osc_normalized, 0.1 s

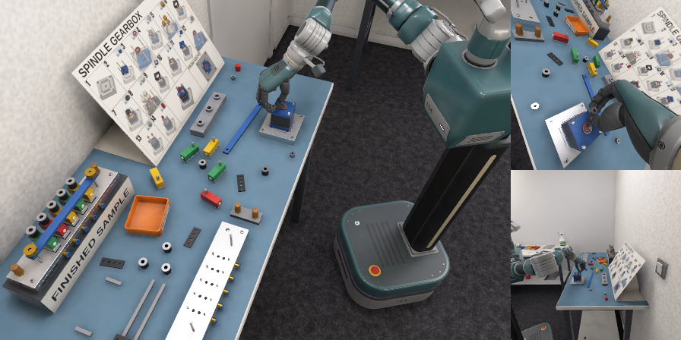R 515 -138 106, -2 1 -100, 99 10 -2, 7, tips 15 36 124, 24 59 125, 6 57 124, -10 43 56, -22 41 51. Base. Camera 713 699 915, -11 -60 -79, -99 17 0

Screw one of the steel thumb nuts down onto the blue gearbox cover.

[0.004, -0.008, -0.001, -0.015, 0.005, -0.329, 1.00, 0.000, 0.000, 0.000, 0.000, 0.000, 0.000, 0.000, 0.000, 0.000, 0.000, 0.000, 0.000, 0.000, 0.000, 0.000, 0.000, 0.000, 0.000]
